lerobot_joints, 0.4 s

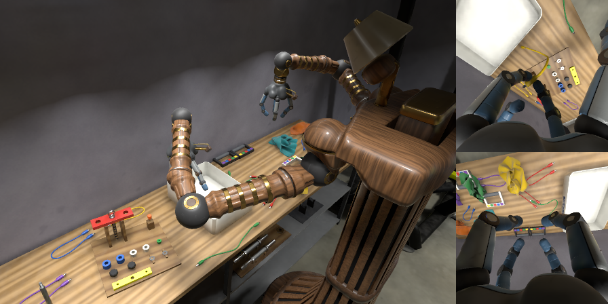R joints 42 102 -71 118 106 -103 41, 561 -129 484, 5 -6 -100, 79 61 1, 60, tips 0 -40 179, 40 0 179, 0 39 179, -39 0 179. L joints 71 79 -75 112 84 -107 39, 603 435 337, 1 1 -100, -100 -2 -1, 162, tips 0 147 155, 14 1 179, 0 -34 132, -15 1 178. Torso joints 398. Base. Camera -285 1081 1170, 58 -61 -54, -70 -72 5
{"right_j1.pos": 42.3, "right_j2.pos": 101.9, "right_j3.pos": -71.4, "right_j4.pos": 118.1, "right_j5.pos": 105.7, "right_j6.pos": -102.9, "right_j7.pos": 41.1, "right_grip.pos": 31, "right_thumb_x.pos": 0.0, "right_thumb_y.pos": -39.9, "right_thumb_z.pos": 178.8, "right_index_x.pos": 39.7, "right_index_y.pos": 0.2, "right_index_z.pos": 178.6, "right_middle_x.pos": -0.2, "right_middle_y.pos": 39.4, "right_middle_z.pos": 178.7, "right_ring_x.pos": -39.4, "right_ring_y.pos": 0.3, "right_ring_z.pos": 178.9, "left_j1.pos": 71.1, "left_j2.pos": 79.1, "left_j3.pos": -75.2, "left_j4.pos": 111.8, "left_j5.pos": 84.3, "left_j6.pos": -107.4, "left_j7.pos": 39.4, "left_grip.pos": 83, "left_thumb_x.pos": 0.0, "left_thumb_y.pos": 147.4, "left_thumb_z.pos": 155.3, "left_index_x.pos": 13.9, "left_index_y.pos": 0.7, "left_index_z.pos": 179.3, "left_middle_x.pos": 0.1, "left_middle_y.pos": -34.2, "left_middle_z.pos": 132.3, "left_ring_x.pos": -14.6, "left_ring_y.pos": 1.3, "left_ring_z.pos": 178.4, "t1.pos": 397.6, "forward.pos": 0.0, "left.pos": 0.0, "turn_left.pos": 0.0}

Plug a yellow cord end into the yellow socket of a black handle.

{"right_j1.pos": 42.3, "right_j2.pos": 101.8, "right_j3.pos": -71.3, "right_j4.pos": 118.2, "right_j5.pos": 105.6, "right_j6.pos": -102.9, "right_j7.pos": 41.1, "right_grip.pos": 31, "right_thumb_x.pos": 0.0, "right_thumb_y.pos": -40.4, "right_thumb_z.pos": 178.5, "right_index_x.pos": 39.6, "right_index_y.pos": 0.2, "right_index_z.pos": 178.6, "right_middle_x.pos": -0.3, "right_middle_y.pos": 39.1, "right_middle_z.pos": 177.9, "right_ring_x.pos": -39.7, "right_ring_y.pos": 0.3, "right_ring_z.pos": 179.0, "left_j1.pos": 68.8, "left_j2.pos": 87.9, "left_j3.pos": -66.0, "left_j4.pos": 108.4, "left_j5.pos": 95.6, "left_j6.pos": -113.4, "left_j7.pos": 41.3, "left_grip.pos": 83, "left_thumb_x.pos": 0.0, "left_thumb_y.pos": 148.3, "left_thumb_z.pos": 154.4, "left_index_x.pos": 4.9, "left_index_y.pos": 0.7, "left_index_z.pos": 174.6, "left_middle_x.pos": 0.1, "left_middle_y.pos": -34.3, "left_middle_z.pos": 132.2, "left_ring_x.pos": -6.6, "left_ring_y.pos": 1.3, "left_ring_z.pos": 173.9, "t1.pos": 397.6, "forward.pos": -0.1, "left.pos": 0.2, "turn_left.pos": 0.0}
